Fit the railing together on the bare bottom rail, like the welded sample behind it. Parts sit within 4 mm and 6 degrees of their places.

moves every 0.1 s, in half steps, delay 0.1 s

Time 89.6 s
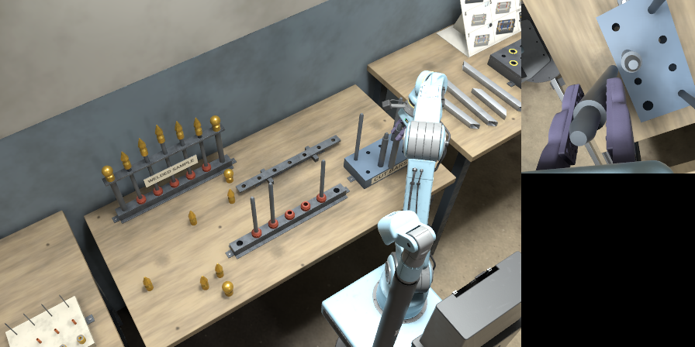C552 R585832545455588485469500595020e586763478

R410500468500506500500
R406504474500504500500
R408502474500504500500
R408500472
R416500470498502500500
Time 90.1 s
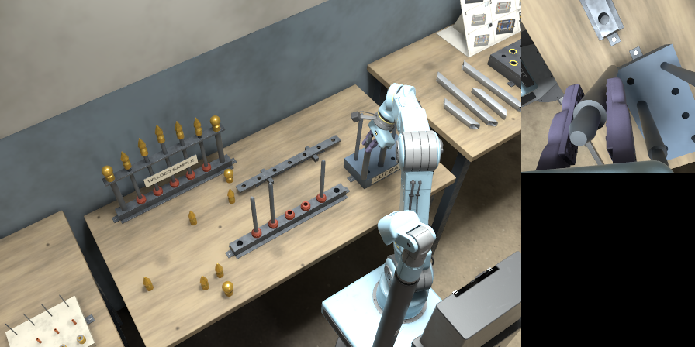C552 R560834536455588488473500596020e579758466

R434498476498502500500
R458496482500502500500
R482496492
hold
hold
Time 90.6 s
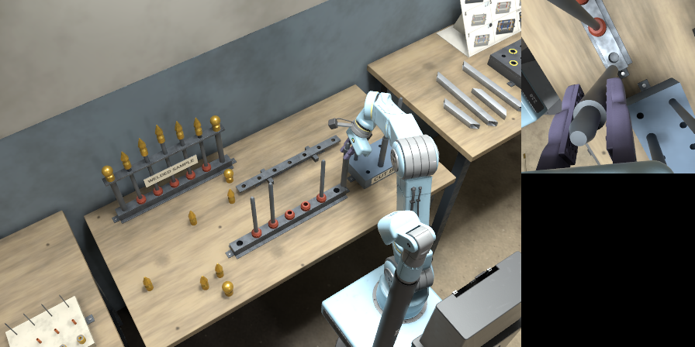C552 R544834530454588488475500597020e576757461

R500498500
R498498498
R484506498
R470516496
R472524498
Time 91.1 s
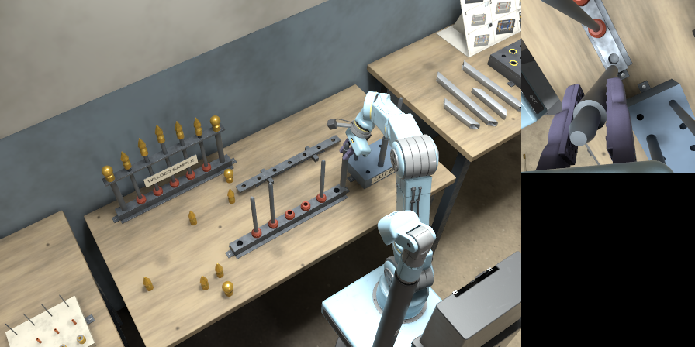C552 R543835530454588488475500597020e576757461

R488524498
R496520500
R500512498
R502508500
R502508500
